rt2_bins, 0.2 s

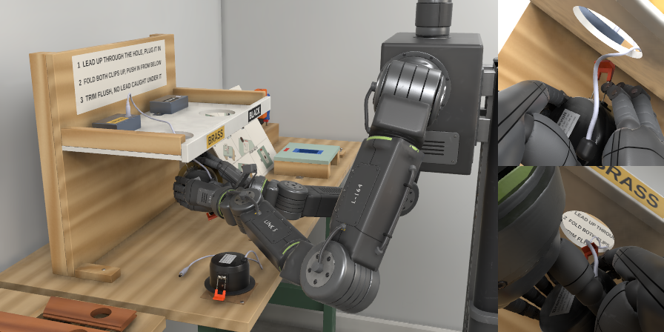R 518 48 174, 91 18 -38, 40 -7 92, 81, tips 6 -25 94, 12 101 97, 3 102 98, -11 102 95, -24 99 77. L 518 37 178, 41 -90 -14, -91 -39 -17, 77, tips 13 4 104, 16 -88 104, 3 -83 107, -10 -83 102, -23 -83 88. Base. Camera 1 1207 588, 31 -91 -28, -95 -32 -1

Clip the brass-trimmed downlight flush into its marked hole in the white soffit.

0 126 132 129 133 128 138 0 128 128 128 128 128 128 128 128 128 128 128 128 128 128 128 128 128 128 128 128 128 59 128 128 128 128 128 128 128 128 128 128 128 128 128 128 128 128 128 128
